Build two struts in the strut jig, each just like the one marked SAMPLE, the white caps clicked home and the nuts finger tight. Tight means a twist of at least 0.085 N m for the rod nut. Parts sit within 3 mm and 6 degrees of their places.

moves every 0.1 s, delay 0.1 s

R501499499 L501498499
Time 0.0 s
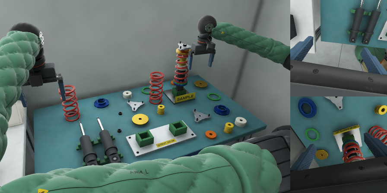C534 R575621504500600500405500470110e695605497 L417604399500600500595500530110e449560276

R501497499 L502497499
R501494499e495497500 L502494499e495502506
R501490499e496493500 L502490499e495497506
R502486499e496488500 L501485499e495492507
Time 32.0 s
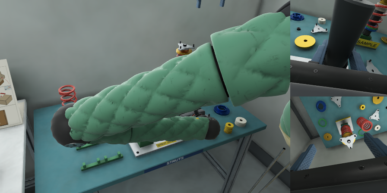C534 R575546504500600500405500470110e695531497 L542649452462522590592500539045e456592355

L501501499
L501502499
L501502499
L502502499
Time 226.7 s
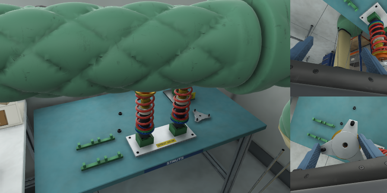C534 R499598428459586529558500582085e623523483 L440591409537586466568500574110e435522303

R501503499
R501504499
R502504498
R502504498
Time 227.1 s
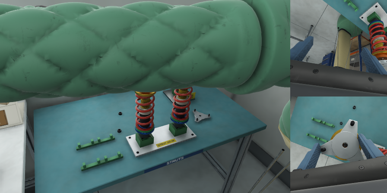C534 R499600428459586529558500582085e623524483 L440591409537586466568500574110e435522303

R502503499
R502503499
R502503499
R502504499
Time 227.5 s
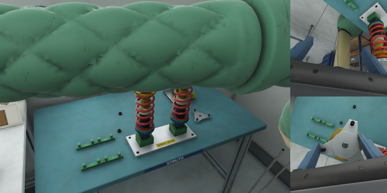C534 R499602427459586529558500582085e623526483 L440591409537586466568500574110e435522303

hold
hold
hold
R501498499500500500525
hold
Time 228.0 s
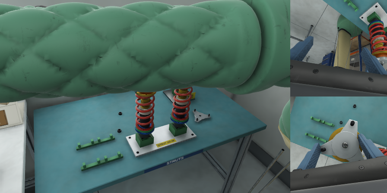C534 R499604428459586529558500582085e623527483 L440591409537586466568500574110e435522303

hold
R502498499
hold
hold
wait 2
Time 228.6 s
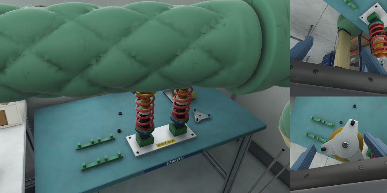C534 R499603428459586529558500582110e623527482 L440591409537586466568500574110e435522303

hold
hold
R502499499
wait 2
R501499499
hold
R503498498
R510495493
R520491487
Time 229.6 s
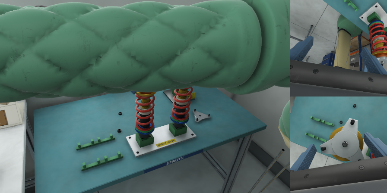C534 R501603426459586529558500582110e623527483 L440591409537586466568500574110e435522303

R532487481e509494505
R542484478e513490507
R550487486e522492511
R553493499e533498515
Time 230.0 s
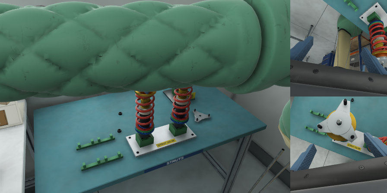C534 R514599419458586529558500582110e627523485 L440591409537586466568500574110e435522303

R553498511500499499500e543498518
R552502518e545499516
R550506521e549501516
R550510523e552505515
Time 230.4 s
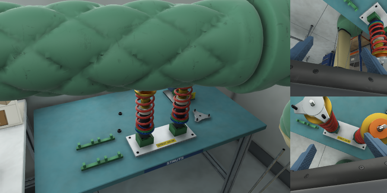C534 R535598424459586529557500582110e644522491 L440591409537586466568500574110e435521303

R547516523e550508512
R544520525500499500500e552509509 Le499500508
R540525526e550511507
R537529529e549514505
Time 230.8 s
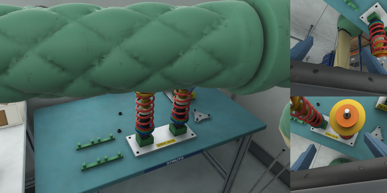C534 R554606435458586528556500583110e667524496 L440591409537586466568500574110e435522303

R532533529e542517502
R528537529e537519500
R523540529500499500500e531520498
R520541528e529521498
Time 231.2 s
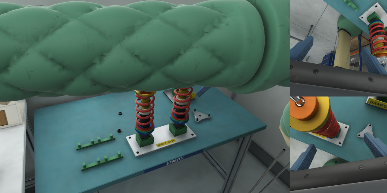C534 R566621447458586528556500583110e686530497 L440591409537586466568500574110e435522303

R518542528e525522497
R517542528e519521496
R516542528e516519496
R516544529e515520496
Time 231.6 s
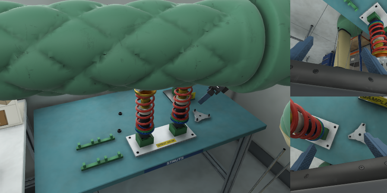C534 R573639459458587527555500583110e698539496 L440591409537586466568500574110e435522303

R515541528500499500500e513520495
R515542527e511520495
R512540523e504521495
R506537517e498519497
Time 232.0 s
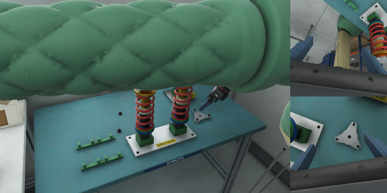C534 R579657471458587527555500584110e706547494 L440591409537586466568500574110e435522303

R501530510e492519497
R499523505e490515498
R499512502
hold
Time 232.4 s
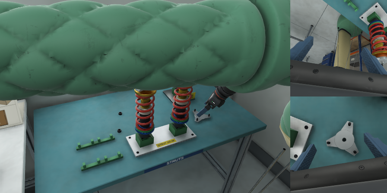C534 R579670475458587527555500584110e705555492 L440591409537586466568500574110e435522303

R501499499
hold
R501500499
R498508501
R496518502
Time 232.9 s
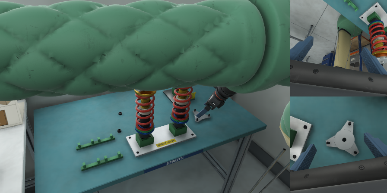C534 R579670475458587527555500584110e705556492 L440591409537586466568500574110e435522303

R494525503e484518497
R495526503e489524494
R496520502e496526492
R500510500e501521493
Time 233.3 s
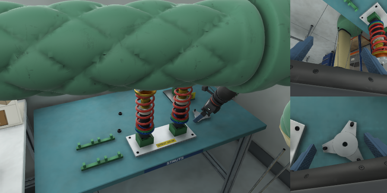C534 R577681476458587527555500584110e702563490 L440591409537586466568500574110e435522303

R501502500
R501500499
hold
hold
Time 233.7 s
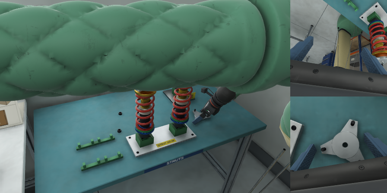C534 R576683476458587527555500584110e703568489 L440591409537586466568500574110e436522303

hold
hold
R501499500500500500460
R501498499500500500460
R501498499501500500460
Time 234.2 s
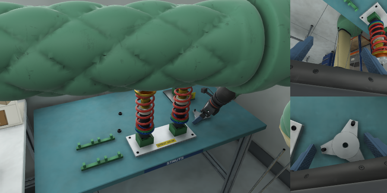C534 R576683477458587527555500584110e703568489 L440591409537586466568500574110e435522303

R501499499501500500460
R501499500500500500490
R501499500500500500490
R501499500500500500490
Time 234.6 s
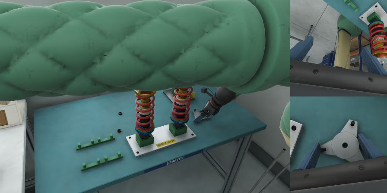C534 R576683476458587527555500584085e703568489 L440591409537586466568500574110e435522303

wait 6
R501500499
hold
hold
R501488499
R501475499e498485505
R499458499e499475508
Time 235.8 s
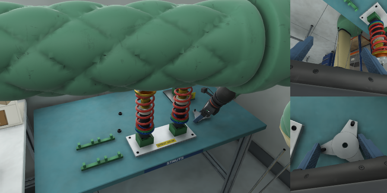C534 R576682476458587527555500584085e704568489 L440591409537586466568500574110e435522303

R498448496e499467510
R497442495500501500500e498465510
R495444494e496466509
R495443494e495465508
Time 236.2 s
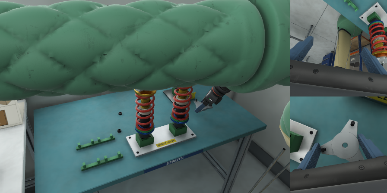C534 R575662476458587528555500583085e705555492 L440591409537586466568500574110e435522303

R495441494e496462508
R495443494e496463507
R495444494e494466505
R494443494e492465504
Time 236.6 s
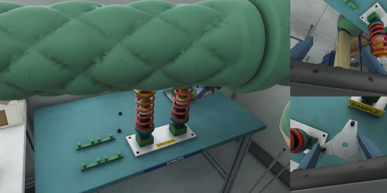C534 R573639473459587528555500583085e706541495 L440591409537586466568500574110e435522303

R494444493500501500500e493464504
R491444491e488466503
R488446488e484466502 Le497499509
R483449483e476470502
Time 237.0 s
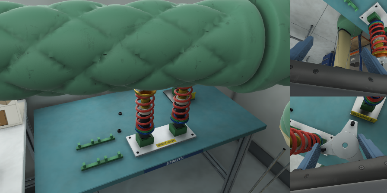C534 R570616471459587528556500583085e704526496 L440591409537586466568500574110e435522303

R479453479e471472502
R473459474e463478502
R468466470e454483501
R464477465500501500500e446491500
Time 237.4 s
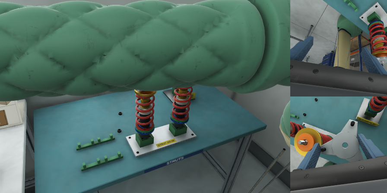C534 R560596463459587528556500583085e694513497 L440591409537586466568500574110e435522303

R463485465e443497498
R467500468e448507497
R474509475500500501500e457513496
R487515486e473516497
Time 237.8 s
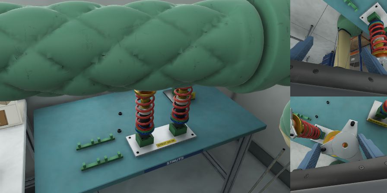C534 R545591449459587528557500582085e672511496 L440591409537586466568500574110e435522303

R497510494
R503506498
hold
R501498499
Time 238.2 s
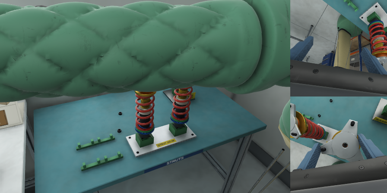C534 R541596445459587528557500582085e666515496 L440591409537586466568500574110e435522303

R500498499
hold
hold
R502499499
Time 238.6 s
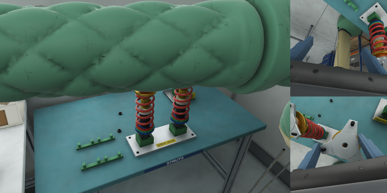C534 R541596445459587528557500582085e666515496 L440591409537586466568500574110e436522303

R502501499
R502503499
R502504500
R501503499
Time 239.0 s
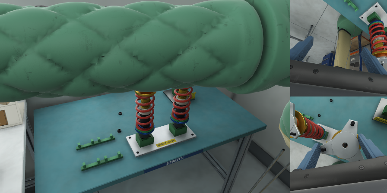C534 R541597445459587528557500582085e666516496 L440591409537586466568500574110e435522303

R501503499
R501504499
R502504499
R502503499
